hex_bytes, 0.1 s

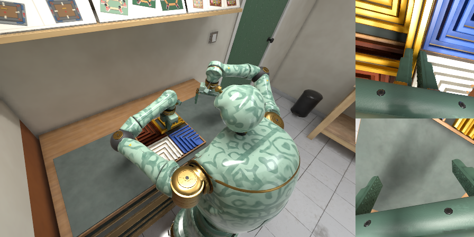R 208 586 716, -1 100 -3, -98 -1 22, 110. L -8 685 605, 0 100 -1, 61 -1 -80, 9. Base. Camera 773, 5 71 70, 100 -7 0

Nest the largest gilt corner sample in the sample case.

7E27C98138057F47AF00086980D82C800800800FFF800800800
